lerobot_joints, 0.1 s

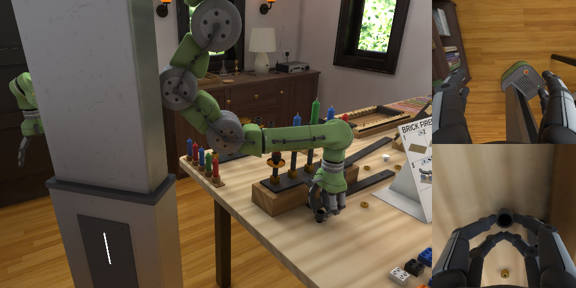R joints 70 -35 65 62 143 113 32, 193 -504 29, 0 0 -100, 76 65 0, 23, tips 18 -18 146, 18 21 146, -18 4 146, -18 -6 146. L joints 80 -43 62 93 59 -146 113, 128 464 128, 0 0 -100, 70 -71 0, 126, tips 18 74 147, 18 -74 147, -18 -74 147, -18 74 147. Torso joints 742. Base. Camera -651 -423 599, 88 27 -40, 29 -96 -2
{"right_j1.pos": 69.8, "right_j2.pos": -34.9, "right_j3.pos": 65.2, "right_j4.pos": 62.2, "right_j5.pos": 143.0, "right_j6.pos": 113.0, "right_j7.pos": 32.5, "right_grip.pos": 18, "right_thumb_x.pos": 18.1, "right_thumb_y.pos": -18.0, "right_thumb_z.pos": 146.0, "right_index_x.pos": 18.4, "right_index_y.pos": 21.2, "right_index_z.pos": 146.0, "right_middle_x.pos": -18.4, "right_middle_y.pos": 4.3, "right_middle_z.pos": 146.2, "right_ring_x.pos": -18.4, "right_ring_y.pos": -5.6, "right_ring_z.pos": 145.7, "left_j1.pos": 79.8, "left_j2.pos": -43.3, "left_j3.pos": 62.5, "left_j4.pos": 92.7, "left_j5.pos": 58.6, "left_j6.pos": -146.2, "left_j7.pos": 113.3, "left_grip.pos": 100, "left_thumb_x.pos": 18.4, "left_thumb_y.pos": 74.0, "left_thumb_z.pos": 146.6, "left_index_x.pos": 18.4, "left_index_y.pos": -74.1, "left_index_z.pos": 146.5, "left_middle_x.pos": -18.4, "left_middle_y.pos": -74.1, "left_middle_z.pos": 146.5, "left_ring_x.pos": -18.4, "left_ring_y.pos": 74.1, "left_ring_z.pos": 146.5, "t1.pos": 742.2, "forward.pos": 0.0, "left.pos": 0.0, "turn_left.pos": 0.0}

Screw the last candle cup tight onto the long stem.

{"right_j1.pos": 69.7, "right_j2.pos": -35.4, "right_j3.pos": 66.2, "right_j4.pos": 62.4, "right_j5.pos": 142.4, "right_j6.pos": 114.2, "right_j7.pos": 31.4, "right_grip.pos": 7, "right_thumb_x.pos": 18.2, "right_thumb_y.pos": -1.1, "right_thumb_z.pos": 138.6, "right_index_x.pos": 18.4, "right_index_y.pos": -4.1, "right_index_z.pos": 135.3, "right_middle_x.pos": -18.4, "right_middle_y.pos": -22.1, "right_middle_z.pos": 130.3, "right_ring_x.pos": -18.4, "right_ring_y.pos": 18.1, "right_ring_z.pos": 131.2, "left_j1.pos": 79.8, "left_j2.pos": -43.3, "left_j3.pos": 62.5, "left_j4.pos": 92.7, "left_j5.pos": 58.6, "left_j6.pos": -146.1, "left_j7.pos": 113.2, "left_grip.pos": 100, "left_thumb_x.pos": 18.4, "left_thumb_y.pos": 74.0, "left_thumb_z.pos": 146.6, "left_index_x.pos": 18.4, "left_index_y.pos": -74.1, "left_index_z.pos": 146.5, "left_middle_x.pos": -18.4, "left_middle_y.pos": -74.1, "left_middle_z.pos": 146.5, "left_ring_x.pos": -18.4, "left_ring_y.pos": 74.1, "left_ring_z.pos": 146.5, "t1.pos": 742.3, "forward.pos": 0.0, "left.pos": 0.0, "turn_left.pos": 0.0}
